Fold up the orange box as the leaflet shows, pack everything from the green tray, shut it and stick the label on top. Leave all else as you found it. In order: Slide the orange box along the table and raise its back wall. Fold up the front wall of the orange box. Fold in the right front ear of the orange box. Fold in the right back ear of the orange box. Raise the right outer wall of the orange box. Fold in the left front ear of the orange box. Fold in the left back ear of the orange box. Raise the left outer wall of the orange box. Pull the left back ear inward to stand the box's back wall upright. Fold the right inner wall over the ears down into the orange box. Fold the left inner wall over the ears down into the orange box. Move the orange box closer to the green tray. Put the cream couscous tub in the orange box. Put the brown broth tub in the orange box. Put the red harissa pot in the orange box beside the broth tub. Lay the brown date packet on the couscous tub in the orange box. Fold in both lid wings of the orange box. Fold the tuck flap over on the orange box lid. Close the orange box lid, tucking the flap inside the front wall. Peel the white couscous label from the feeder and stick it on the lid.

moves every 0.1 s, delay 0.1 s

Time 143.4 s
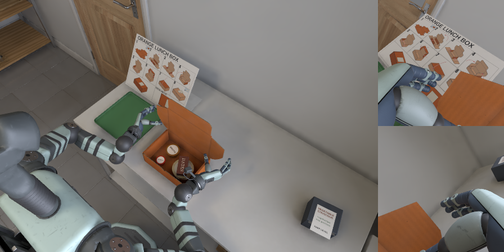C555 R529751382524510596597500475080t513489603i517589604m504590605r489590602e506747282 L463749438590512541541501409081t513511603i518411604m503410606r489410603e372746407

R501498513
hold
hold
hold
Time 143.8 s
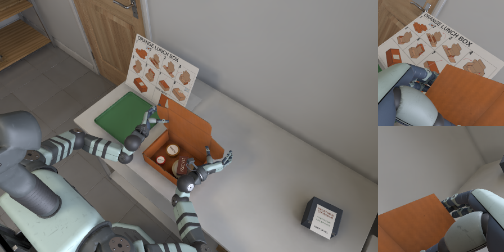C555 R530751390524510596597500475080t513489603i517589604m504590605r489590602e506746288 L468750440589511543544500410081t513511603i518411604m503410606r489410603e377749403

L500499499
hold
R499500500
hold
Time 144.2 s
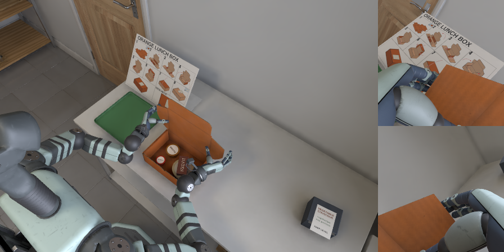C555 R530751390524510596597500475080t513489603i517589604m504590605r489590602e506746288 L468749440590511543543500410081t513511603i518411604m503410606r489410603e377749403

R498499500
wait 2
R497500510500501500500 L508499500500499500500
R496500518500503500500 L516499500500497500500
R494499513500506500500 L512499497500494500500e527507486
